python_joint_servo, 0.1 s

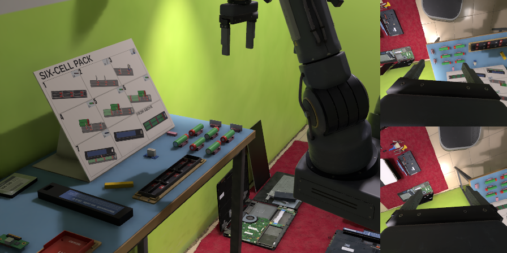R joints -7 9 5 105 -21 72 20, 393 -211 245, 0 0 -100, 0 100 0, 110. L joints -31 27 -2 84 -17 80 36, 447 60 280, 0 0 -100, -3 100 0, 95. Torso joints 498. Base. Camera -486 1208 637, 65 -67 -37, -72 -70 0
right.servo_j([-0.125, 0.154, 0.084, 1.827, -0.373, 1.259, 0.342])
right.gripper.move(0.110)
left.servo_j([-0.549, 0.469, -0.042, 1.465, -0.290, 1.395, 0.620])
left.gripper.move(0.095)
torso.move(0.498)
base.move(0.000, 0.000, 0.000)

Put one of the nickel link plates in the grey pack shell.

left.servo_j([-0.541, 0.545, -0.055, 1.509, -0.291, 1.276, 0.679])
left.gripper.move(0.055)
